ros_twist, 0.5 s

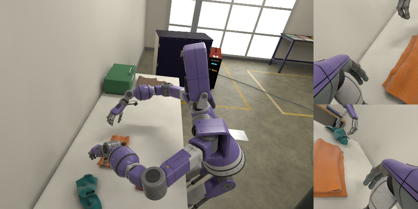R 593 -232 88, 15 21 -97, 56 79 26, 54, tips 15 12 125, 21 81 125, 4 81 125, -12 82 122. L 595 129 109, 8 -5 -100, -82 57 -9, 53, tips 15 -13 124, 21 -81 126, 4 -81 125, -13 -82 122. Base. Camera 318 872 991, -1 -84 -54, -99 -5 9

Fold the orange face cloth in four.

right_twist: {linear: {x: 0.000, y: 0.022, z: -0.009}, angular: {x: -0.07, y: 0.03, z: 0.13}}
right_gripper: {position: 0.041}
right_thumb: {thumb_x: 0.000, thumb_y: 0.015, thumb_z: 0.000}
right_index: {index_x: 0.000, index_y: -0.015, index_z: 0.000}
right_middle: {middle_x: 0.000, middle_y: -0.014, middle_z: 0.000}
right_ring: {ring_x: 0.000, ring_y: -0.015, ring_z: 0.001}
left_twist: {linear: {x: 0.006, y: -0.022, z: -0.014}, angular: {x: 0.02, y: 0.02, z: -0.26}}
left_gripper: {position: 0.040}
left_thumb: {thumb_x: 0.000, thumb_y: -0.012, thumb_z: 0.000}
left_index: {index_x: 0.000, index_y: 0.016, index_z: 0.000}
left_middle: {middle_x: 0.000, middle_y: 0.013, middle_z: 0.000}
left_ring: {ring_x: 0.000, ring_y: 0.016, ring_z: 0.000}
cmd_vel: {linear: {x: 0.000, y: 0.000}, angular: {z: 0.000}}
